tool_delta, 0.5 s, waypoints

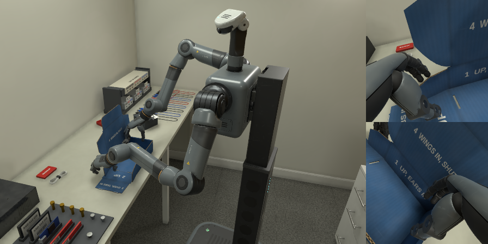R -246 781 1350, 2 100 1, -100 2 -4, 62, tips 22 8 124, 27 87 124, 6 87 125, -16 87 121. L -355 815 1120, 2 90 44, 99 6 -16, 62, tips 17 -8 123, 27 -86 125, 6 -86 124, -16 -86 121. Base. Camera 865, 1 45 90, 100 -2 0

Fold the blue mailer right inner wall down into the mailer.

R518496500500502504499t495499500i500499500m500499500r500500500 L501500501t499500501i500500500m500500500r500500500 B500500500
